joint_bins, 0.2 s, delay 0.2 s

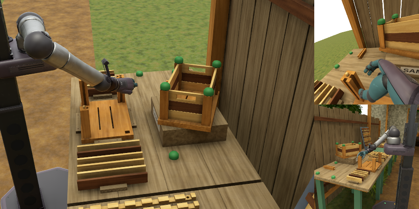R joints 93 84 46 110 34 18 -80, 435 -124 136, 18 76 -63, 98 -21 2, 49, tips 15 15 124, 24 79 125, 7 79 125, -10 40 66, -21 39 60. Torso joints 838. Base. Camera -93 -1647 977, 36 78 -51, 91 -42 1

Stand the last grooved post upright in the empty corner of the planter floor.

109 126 129 108 117 135 125 130 128 128 128 128 128 128 128 128 128 128 128 128 128 128 128 128 128 128 128
